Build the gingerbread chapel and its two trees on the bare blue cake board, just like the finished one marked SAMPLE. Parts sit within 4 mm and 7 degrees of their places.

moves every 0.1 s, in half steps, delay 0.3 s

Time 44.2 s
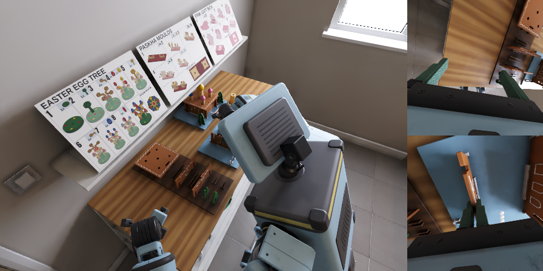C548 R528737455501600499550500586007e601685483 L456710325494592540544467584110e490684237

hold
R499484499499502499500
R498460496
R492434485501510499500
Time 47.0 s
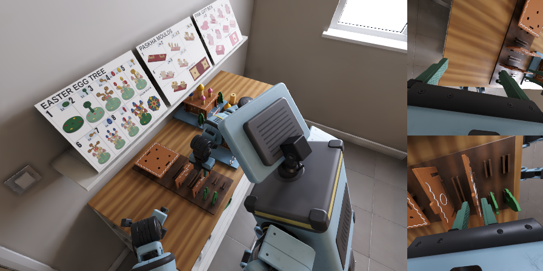C548 R497727392500600499586500449027e550671449 L456710325494592540544467584110e490684237

R500532503
R500540503
R500540500e499512501
R500534500
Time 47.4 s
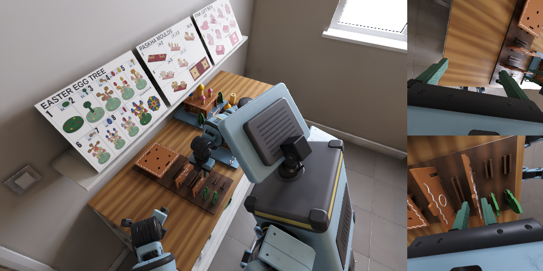C548 R496730393500600499586500450027e550672450 L456710325494592540544467584110e490684237

R500524500
hold
hold
hold
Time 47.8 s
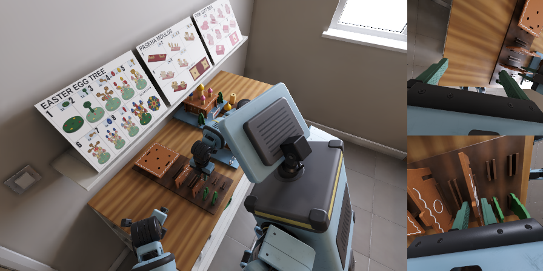C548 R496738393500600499586500450027e550676450 L456710325494592540544467584110e490684237

R500500500500500500480
hold
hold
hold
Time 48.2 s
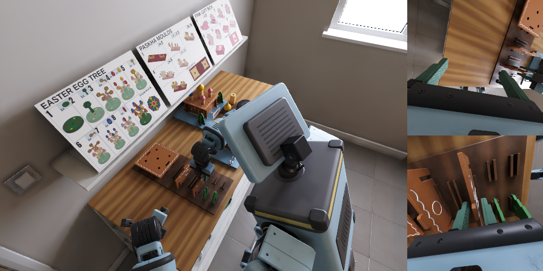C548 R497739393500600499586500450025e549676450 L456710325494592540544467584110e490684237

R500492500
R500466500500500500497
R503436503500500500504
R512412511
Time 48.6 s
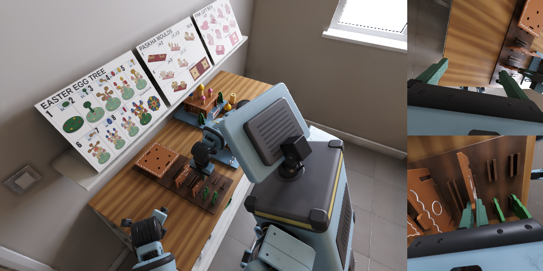C548 R497739393500600499586500450007e549676450 L456710325494592540544467584110e490684237

R523404526
R539416546
R553438564500500500500
R562462578
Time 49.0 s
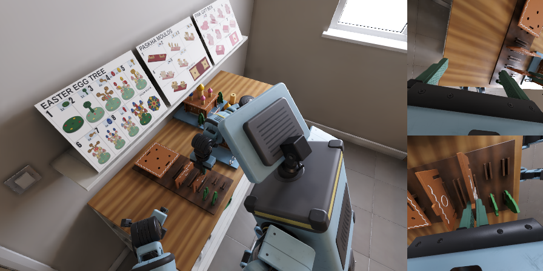C548 R498724395500600499586500450007e551671451 L456710325494592540544466584110e490684237

R568482583e580496567
R571494586e587502565
R571498586e591510561
R571500586e593516555
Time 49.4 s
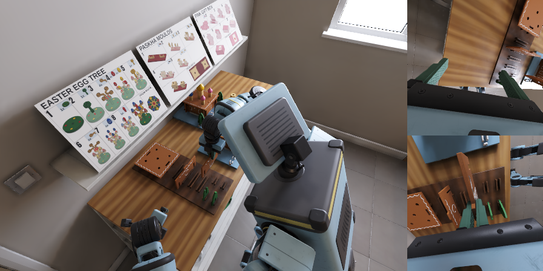C548 R510712409499600499586500449007e563665462 L456710325494592540544466583110e490684237

R571498586e596514546
R571498586e601514540
R569498584
R569498584
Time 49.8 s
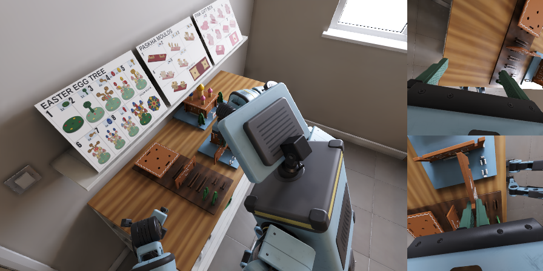C548 R525712428499600499586500449007e583667475 L456710325494592540544466584110e490684237

R569500584
R568504583
R560506573
R544512556
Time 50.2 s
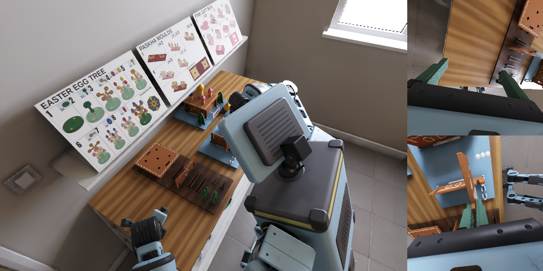C548 R540711447500600499586500449007e605671482 L456710325494592540544466583110e490684237

R527514535
R512508516
hold
hold
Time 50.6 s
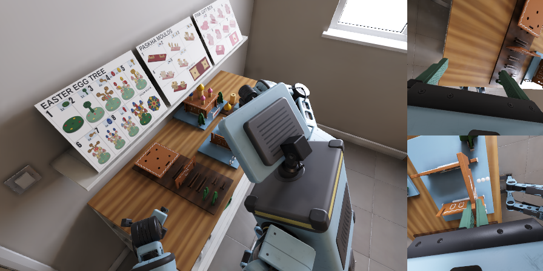C548 R551713461500600499586500449007e623677484 L456710325494592540544467584110e490684237

R499516499e501496499
R499532499
R499540499
R499542499
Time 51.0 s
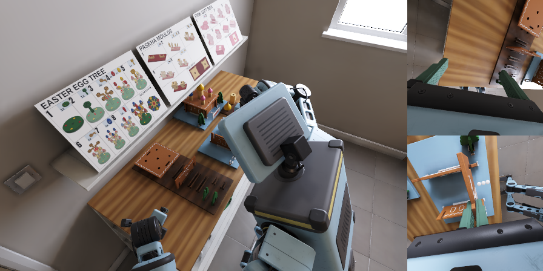C548 R552714462500600500586500449007e625678484 L456710325494592540544467584110e490684237

R500538500
R500532500501500499500
R500526500
R500524500
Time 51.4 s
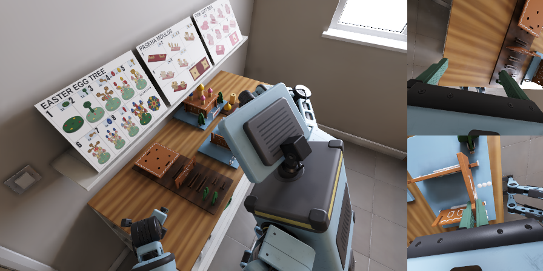C548 R552724462500600500586500449007e626680484 L456710325494592540544467584110e490684237

R500526500
R500530500
R500532500
R500532500
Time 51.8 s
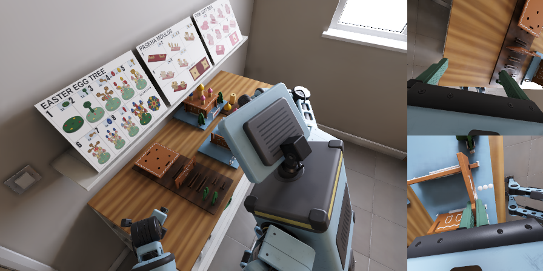C548 R552729462501600500586499449007e626681484 L456710325494592540544467584110e490684237

R500526500
R500518500
R500510500
hold
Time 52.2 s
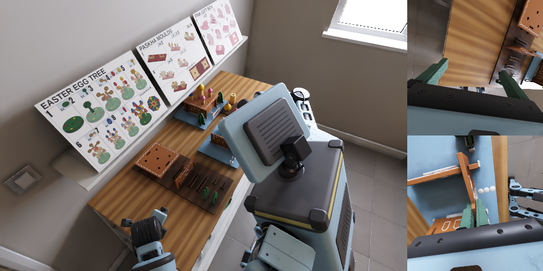C548 R552736462501600500586499449007e626683484 L456710325494592540544467584110e490684237

hold
R500500500500500500500
hold
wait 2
R500500500500500500519
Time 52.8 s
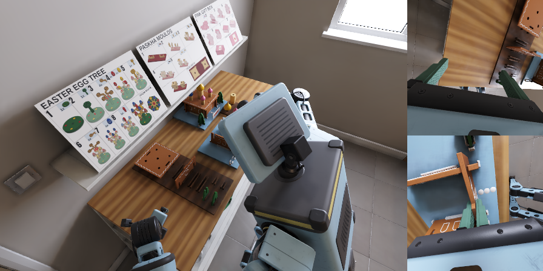C548 R552737462500600500586500450007e627684484 L456710325494592540544467584110e490684237

hold
hold
hold
hold
R499482499
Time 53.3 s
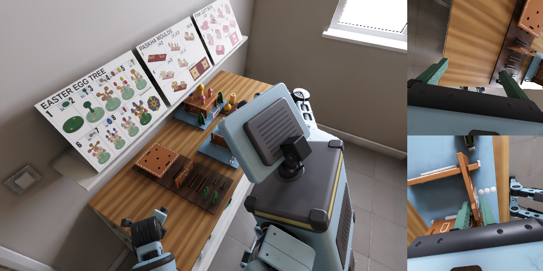C548 R552737462500600500586500450026e627684484 L456710325494592540544467584110e490684237

R494458497
R484432488
R472418477
R453422466
R438438455e416460494
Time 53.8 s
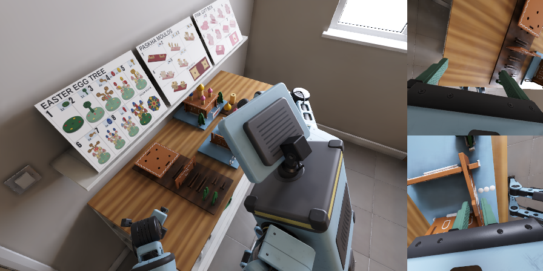C548 R551733462500600500586500450026e626683484 L456710325494592540544467584110e490684237

R427458447e409464490
R419474443e400470482
R416490441e401480478
R415498439e404484472
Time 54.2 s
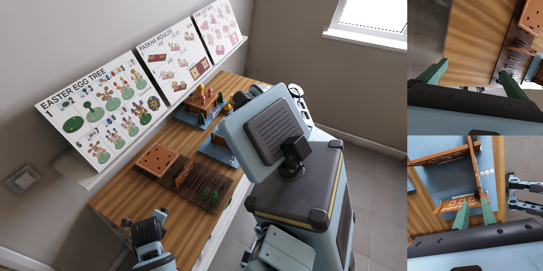C548 R542717455500600500586500449026e613676484 L456710325494592540544467584110e490684237

R416508438e406488467
R418514439
R418516442
R416520441
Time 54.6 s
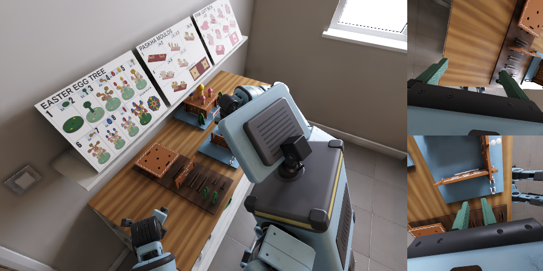C548 R524714442501600500586499450026e591671479 L456710325494592540544467584110e490684237

R416520441
R418520442
R419522440
R418524442
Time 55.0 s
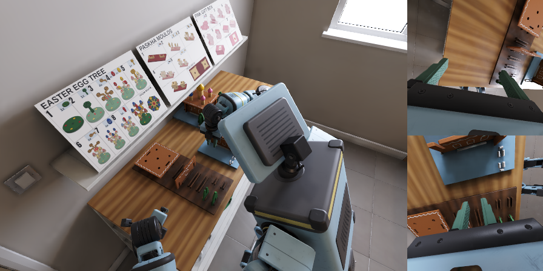C548 R506717428501600500586499450026e572671470 L456710325494592540544467584110e490684237

R419524443
R422524446
R440524459
R460522472
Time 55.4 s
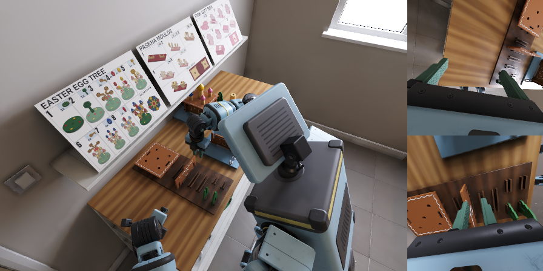C548 R489722415501600500586499449026e555673456 L456710325494592540544467584110e490684237

R481514488
hold
R499500501
hold
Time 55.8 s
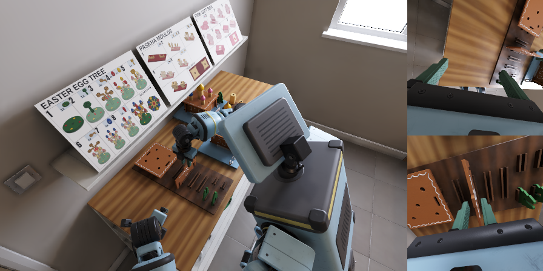C548 R476727405501600500586499450026e544676442 L456710325494592540544467584110e490684237

hold
R500512500
R499528501500502500500e503504503
R499538501e499514501
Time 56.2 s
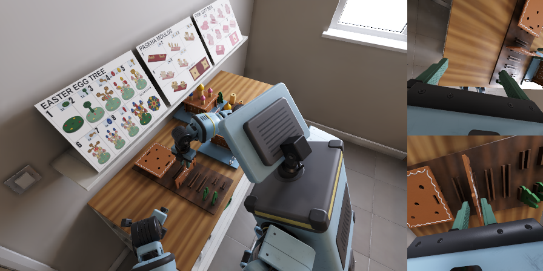C548 R475728405500600500586499450026e544676441 L456710325494592540544467584110e490684237

R500540500e502518504
R501540499
R500526500
R500518500
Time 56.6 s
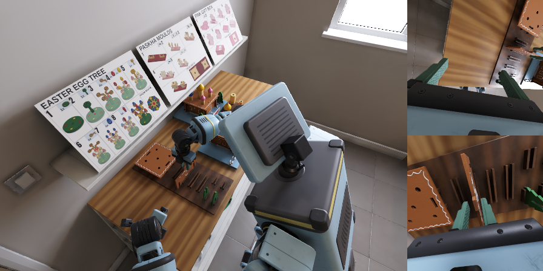C548 R475734405500600500586499449026e544678441 L456710325494592540544467584110e490684237

hold
hold
R500500500500500500480
hold
